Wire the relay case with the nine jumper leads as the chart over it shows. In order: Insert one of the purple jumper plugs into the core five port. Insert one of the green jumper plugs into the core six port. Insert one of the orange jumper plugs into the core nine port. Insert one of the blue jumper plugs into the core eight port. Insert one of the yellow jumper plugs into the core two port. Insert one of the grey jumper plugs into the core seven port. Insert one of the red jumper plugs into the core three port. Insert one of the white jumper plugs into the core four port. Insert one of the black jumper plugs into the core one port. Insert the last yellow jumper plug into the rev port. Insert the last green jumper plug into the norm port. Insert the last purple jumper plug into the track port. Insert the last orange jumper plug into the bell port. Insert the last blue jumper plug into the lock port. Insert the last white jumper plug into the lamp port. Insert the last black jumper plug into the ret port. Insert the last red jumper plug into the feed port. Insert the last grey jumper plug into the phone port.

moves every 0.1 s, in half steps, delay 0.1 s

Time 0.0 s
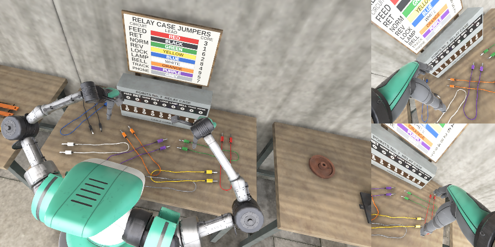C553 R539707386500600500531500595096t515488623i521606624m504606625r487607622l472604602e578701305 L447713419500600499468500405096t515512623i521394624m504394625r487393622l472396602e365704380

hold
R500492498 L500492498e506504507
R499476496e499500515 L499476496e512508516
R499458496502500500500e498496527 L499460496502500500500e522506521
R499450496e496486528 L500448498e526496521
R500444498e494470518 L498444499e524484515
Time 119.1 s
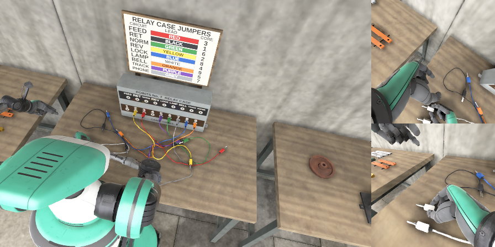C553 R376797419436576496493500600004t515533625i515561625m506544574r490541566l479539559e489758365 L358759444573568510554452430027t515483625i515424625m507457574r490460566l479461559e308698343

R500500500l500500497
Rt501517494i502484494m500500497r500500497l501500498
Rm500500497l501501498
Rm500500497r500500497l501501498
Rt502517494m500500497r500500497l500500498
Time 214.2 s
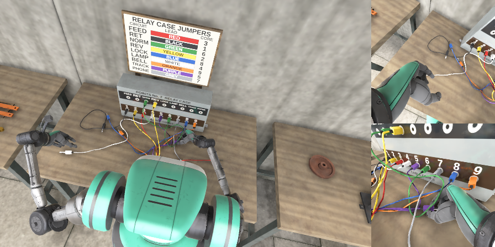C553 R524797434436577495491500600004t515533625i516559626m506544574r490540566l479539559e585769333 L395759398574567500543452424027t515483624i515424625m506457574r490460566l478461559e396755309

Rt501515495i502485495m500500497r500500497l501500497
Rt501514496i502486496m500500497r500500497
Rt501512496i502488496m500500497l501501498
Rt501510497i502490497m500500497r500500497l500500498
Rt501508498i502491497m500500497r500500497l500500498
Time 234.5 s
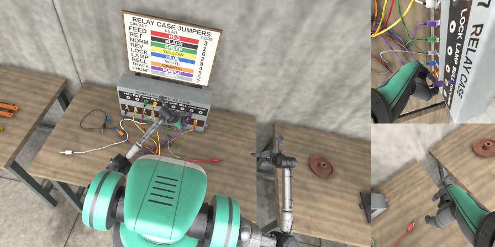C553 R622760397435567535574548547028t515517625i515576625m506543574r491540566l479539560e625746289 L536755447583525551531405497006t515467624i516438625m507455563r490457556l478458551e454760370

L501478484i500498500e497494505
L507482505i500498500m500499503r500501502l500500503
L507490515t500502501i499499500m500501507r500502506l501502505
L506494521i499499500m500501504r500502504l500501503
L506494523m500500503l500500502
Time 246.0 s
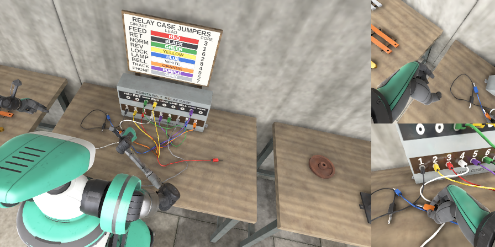C553 R442798441448576539560500580002t515535624i516559625m506544571r490540563l479540557e511768341 L346760447573567511554452431027t515483625i516424625m506457574r490460566l479461560e307748347

Ri504481493m500500497r500500497l501500498
Rt502520493m500500497l500500498
Rm500500497r500500497l500500498
hold
Rt502518494i500482493m500500497r500501497l500501498
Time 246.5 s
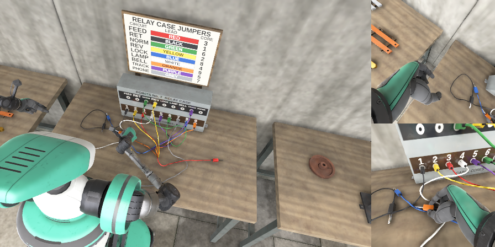C553 R442798441448576539560500580001t515535624i520559626m507544566r490540559l479540554e511768341 L346760447573567511554452430027t515483625i516424625m506457574r490460566l479461560e307748347

R500496500t502520493i500480492l500501498
R500478500t503530486i502470485m500501498
R501456496t504533484i503467482r499501499l500501499e512486510
R504438487t505533484m500501499l500501499
R508434476r500501499
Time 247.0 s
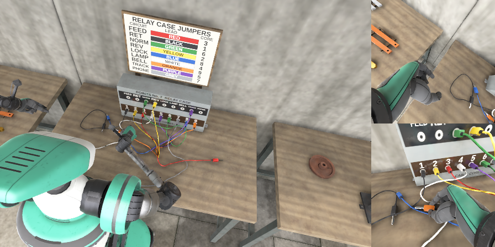C553 R442792441448576539560500580001t512536624i517559626m507545563r490541557l478542552e512767341 L346760447573567511554452430027t515483625i516424625m506457574r490460566l479461560e307748347

R514440463r500502499
R516444456
R516452456
R513460461
R509472472
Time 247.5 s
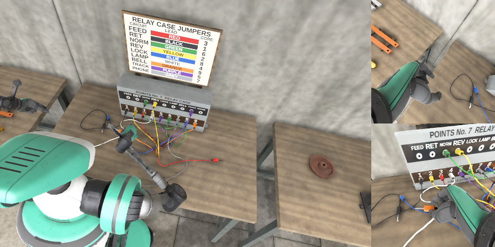C553 R446778431448576539560500580001t511536624i517559625m507545563r490543556l478542551e518764339 L346760447573567511554452430027t515483625i516424625m506457574r490460566l479461560e307748347

R507482482
R503490493
R502496498
hold
hold
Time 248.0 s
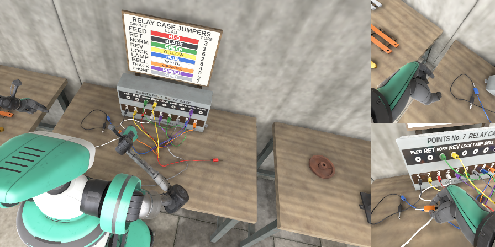C553 R447774428448576539560500580000t511536624i517559625m507545563r490543556l478542551e520763337 L346760447573567511554452431027t515483625i516424625m506457574r490460566l479461560e307748347

hold
R514488501491506506500e508490509
R529476503484512511500
R542464505479518516500
R546460506477520520500
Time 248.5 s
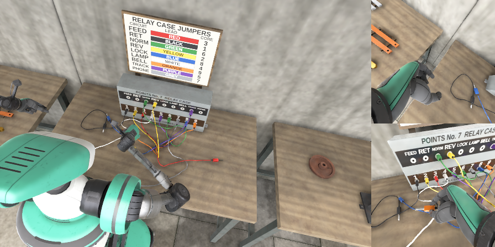C553 R450771428446576536564509577000t511536624i517559625m507545563r490543556l478542551e521761338 L346760447573567511554452431027t515483625i516424625m506457574r490460566l479461560e307748347

R550456507476522523500
R550456507476522523500
R550458505476522523500
R550460505478522524500t510532484
R552458505478522524500
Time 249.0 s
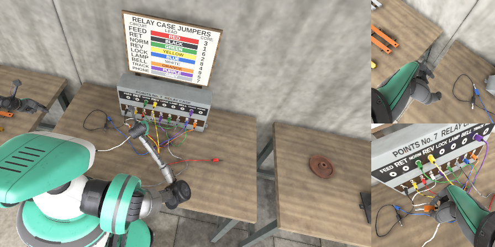C553 R462761429438572531572537558000t510537623i517559625m507545563r490543556l478542551e522759342 L346760447573567511554452431027t515483625i516424625m506457574r490460566l479461560e307748347

R552460505480522526500
R549460503480522526500e506486511
R549462503483524528500
R552464505483524528500e511484506
R551470503485522527500t508533484e522478498
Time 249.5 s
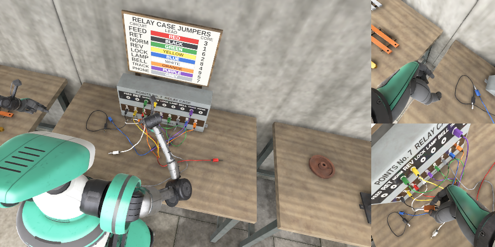C553 R475750431428561534570562535000t511537623i517559626m507545563r490543556l478542551e523756344 L346760447573567511554452430027t515483625i516424625m506457574r491460566l479461560e307748347

R553474502485522529500e529476491
R553480502487522529500e533476482
R554488504487522531500e525486479
R554494504489522530500
R555502502491522530500
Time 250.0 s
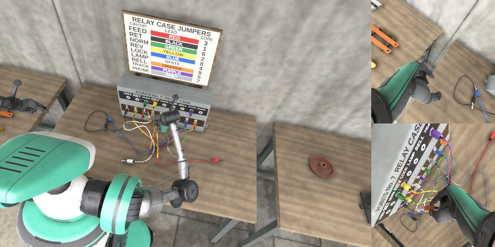C553 R488745432421546542555582514000t510537623i517559626m507545563r490543556l478542551e530751342 L346760447573567511554452431027t515483625i516424625m506457574r490460566l479461560e307748347

R555508502491524530500
R557514502492524532500
R557518502494524532500
R555522502496522531500
R555522502498522531500
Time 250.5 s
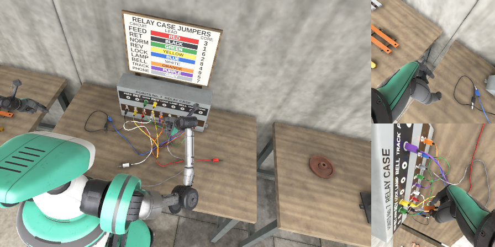C553 R503747433421527555531595499000t510537623i517559626m507545563r490543556l478542551e530754335 L346760447573567511554452430027t515483625i516424625m506457574r490460566l479461560e307748347

R555522502498524533500
R555522502500524533500
R554520504501524530500
R552520509501522528500
R547522522500518524500
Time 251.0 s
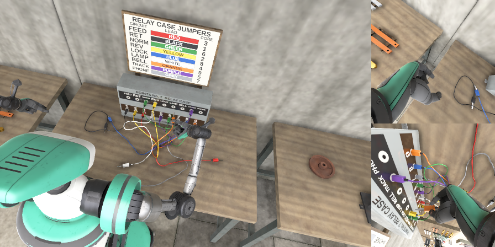C553 R517751435429506571503600494000t510537623i517559626m507545563r490543556l478542551e527760329 L346760447573567511554452430027t515483625i516424625m506457574r490460566l479461560e307748347

R539522536502514520500
R523516538
R509508529501504504500
R503504514
R501500504
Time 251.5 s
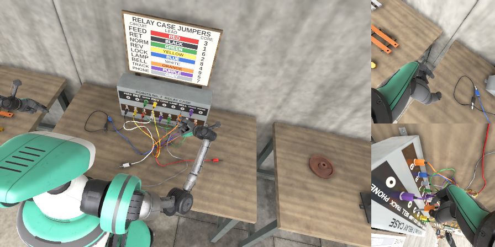C553 R524755442435497576490599495000t510537623i517559626m507545563r490543556l478542551e525761333 L346760447573567511554452431027t515483625i516424625m506457574r490460566l479461560e307748347

hold
hold
R500500502
hold
R500500500
hold
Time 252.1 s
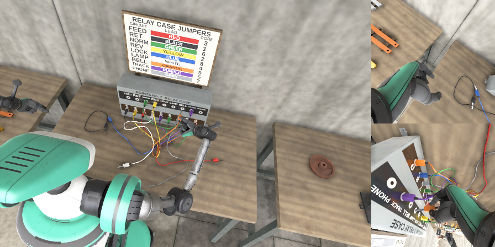C553 R524756443436497576490599495000t509537623i517559626m507545563r490543556l478542551e525760334 L346760447573567511554452431027t515483625i516424625m506457574r490460566l479461560e307748347

hold
R500498502492500501500
R501496504486500503500
R503494504482500503500
R503496504480502504500
R503496506478502502500
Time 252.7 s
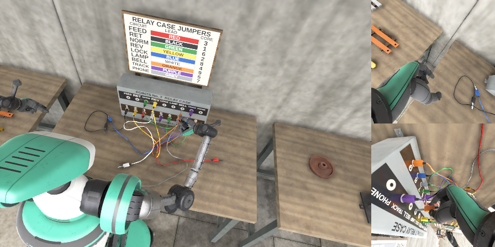C553 R524755443436503576488598486000t509537623i517559626m507545563r490543556l478542551e526758337 L346760447573567511554452431027t515483625i516424625m506457574r490460566l479461560e307748347

R503496506478502502500
R503496506480500504500
R501496504482500503500
R501496504486500503500
R500498502492500501500
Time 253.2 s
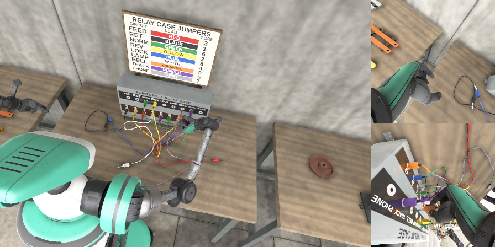C553 R525755445436515575486594469000t509537623i517559626m507545563r490543556l478542551e528753343 L346760447573567511554452431027t515483625i516424625m506457574r490460566l479461560e307748347

R500498500496500501500
R500498500
hold
hold
hold
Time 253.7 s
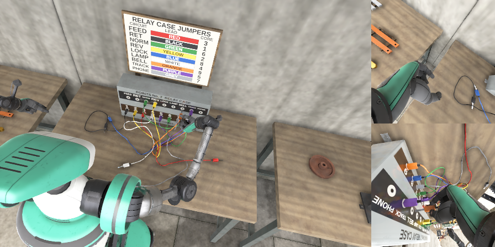C553 R525755445436517575486593466000t509537623i517559626m507545563r490543556l478542551e528751344 L346760447573567511554452431027t515483625i516424625m506457574r490460566l479461560e307748347

R501500506496502501500
R501498514494502501500
R502498522496502501500
R505498528
R505498530
